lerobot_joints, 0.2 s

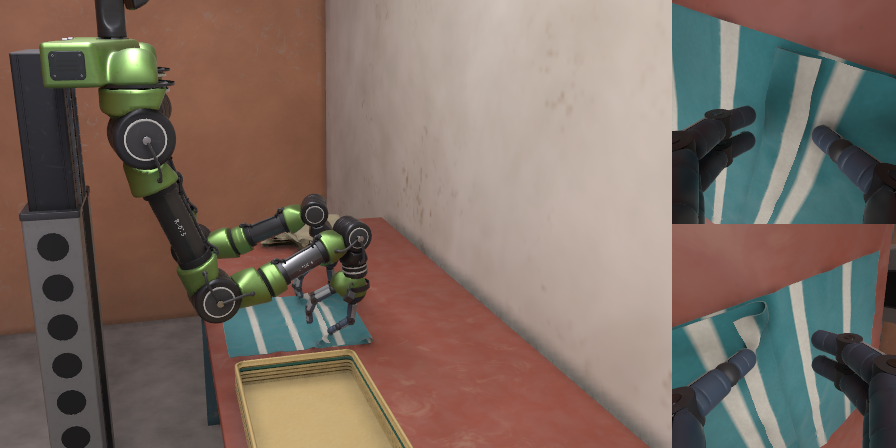R joints -10 14 99 0 -108 -160, 464 -124 849, -56 13 -82, -81 12 58, 45, tips 0 -32 146, 12 30 147, -12 30 147. L joints -14 10 103 -5 -95 -157, 485 109 829, -37 -10 -92, 91 15 -38, 45, tips 0 32 145, 12 -31 147, -12 -31 147. Torso joints 588. Base. Camera 125 -1623 1539, 23 93 -28, 97 -24 0
{"right_j1.pos": -9.7, "right_j2.pos": 14.0, "right_j3.pos": 98.8, "right_j4.pos": 0.2, "right_j5.pos": -107.6, "right_j6.pos": -160.2, "right_grip.pos": 35, "right_thumb_x.pos": 0.0, "right_thumb_y.pos": -31.5, "right_thumb_z.pos": 145.7, "right_index_x.pos": 11.5, "right_index_y.pos": 30.1, "right_index_z.pos": 146.7, "right_middle_x.pos": -11.5, "right_middle_y.pos": 30.0, "right_middle_z.pos": 147.0, "left_j1.pos": -13.5, "left_j2.pos": 9.9, "left_j3.pos": 102.7, "left_j4.pos": -5.5, "left_j5.pos": -95.5, "left_j6.pos": -157.4, "left_grip.pos": 36, "left_thumb_x.pos": 0.0, "left_thumb_y.pos": 31.5, "left_thumb_z.pos": 145.2, "left_index_x.pos": 11.5, "left_index_y.pos": -30.6, "left_index_z.pos": 146.9, "left_middle_x.pos": -11.5, "left_middle_y.pos": -30.6, "left_middle_z.pos": 146.8, "t1.pos": 587.9, "forward.pos": 0.0, "left.pos": 0.0, "turn_left.pos": 0.0}

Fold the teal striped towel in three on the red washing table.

{"right_j1.pos": -10.2, "right_j2.pos": 13.3, "right_j3.pos": 99.9, "right_j4.pos": -0.8, "right_j5.pos": -106.5, "right_j6.pos": -160.1, "right_grip.pos": 40, "right_thumb_x.pos": 0.0, "right_thumb_y.pos": -34.5, "right_thumb_z.pos": 145.7, "right_index_x.pos": 11.5, "right_index_y.pos": 33.1, "right_index_z.pos": 146.8, "right_middle_x.pos": -11.5, "right_middle_y.pos": 34.0, "right_middle_z.pos": 147.0, "left_j1.pos": -13.5, "left_j2.pos": 9.9, "left_j3.pos": 102.6, "left_j4.pos": -5.4, "left_j5.pos": -95.5, "left_j6.pos": -157.4, "left_grip.pos": 37, "left_thumb_x.pos": 0.0, "left_thumb_y.pos": 33.1, "left_thumb_z.pos": 145.4, "left_index_x.pos": 11.5, "left_index_y.pos": -30.8, "left_index_z.pos": 146.9, "left_middle_x.pos": -11.5, "left_middle_y.pos": -30.8, "left_middle_z.pos": 146.8, "t1.pos": 587.8, "forward.pos": 0.2, "left.pos": 0.0, "turn_left.pos": 0.0}
